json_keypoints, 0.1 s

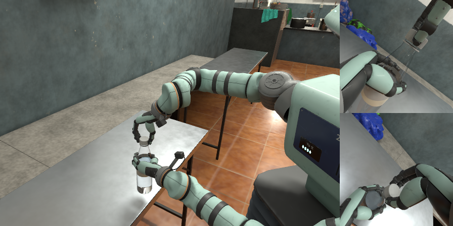R 499 -289 968, 1 0 -100, 72 -69 1, 24, tips 10 20 104, 21 56 106, 5 58 105. L 492 -315 885, -10 -98 -14, -99 11 0, 25, tips 12 -24 103, 17 -66 106, 3 -56 104. Camera 602 330 1390, -26 -85 -46, -96 27 4
{"right": {"points": [497.9, -288.7, 1087.9, 482.9, -273.4, 967.8, 514.7, -304.0, 968.0], "thumb": [10.4, 20.2, 104.3], "index": [20.7, 56.0, 106.0], "middle": [5.4, 58.0, 105.2]}, "left": {"points": [504.7, -196.6, 902.2, 470.1, -312.3, 884.8, 514.3, -317.1, 884.9], "thumb": [12.4, -23.8, 102.7], "index": [16.8, -66.2, 106.4], "middle": [2.8, -55.6, 104.2]}}

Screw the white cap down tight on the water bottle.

{"right": {"points": [498.5, -288.8, 1087.8, 488.4, -279.0, 967.8, 509.5, -299.3, 967.9], "thumb": [15.4, 31.2, 102.3], "index": [18.7, 48.0, 104.0], "middle": [5.4, 52.0, 103.2]}, "left": {"points": [505.9, -196.0, 899.1, 478.9, -312.6, 881.8, 508.2, -315.7, 881.8], "thumb": [12.3, -47.7, 94.7], "index": [17.1, -58.7, 105.9], "middle": [3.7, -40.0, 97.5]}}
